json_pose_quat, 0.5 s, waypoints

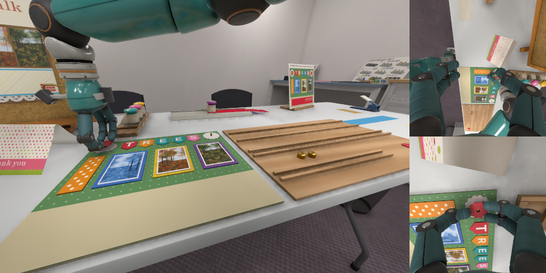R 530 141 774, 1 0 -100, 100 1 1, 20, tips 0 -20 130, 12 17 130, -12 17 130. L 399 294 1045, 1 0 -100, 100 0 1, 67, tips 0 43 146, 12 -41 146, -12 -41 146. Base. Head -14 24. Camera 183 -23 928, 89 -23 -41, -25 -97 0
{"right": {"position": [0.530, 0.141, 0.774], "rotation": [0.004, 0.704, 0.710, 0.005], "gripper": 0.020, "thumb": [0.000, -0.020, 0.130], "index": [0.012, 0.017, 0.130], "middle": [-0.012, 0.017, 0.130]}, "left": {"position": [0.399, 0.294, 1.045], "rotation": [0.001, 0.708, 0.706, 0.002], "gripper": 0.067, "thumb": [0.000, 0.043, 0.146], "index": [0.012, -0.041, 0.146], "middle": [-0.012, -0.041, 0.146]}, "base": [0.000, 0.000, 0.000], "head": [-0.250, 0.419]}

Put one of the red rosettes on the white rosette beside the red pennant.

{"right": {"position": [0.530, 0.141, 0.768], "gripper": 0.017, "thumb": [0.000, -0.018, 0.129], "index": [0.012, 0.016, 0.129], "middle": [-0.012, 0.016, 0.130]}, "left": {"gripper": 0.068, "index": [0.012, -0.042, 0.146], "middle": [-0.012, -0.042, 0.146]}}
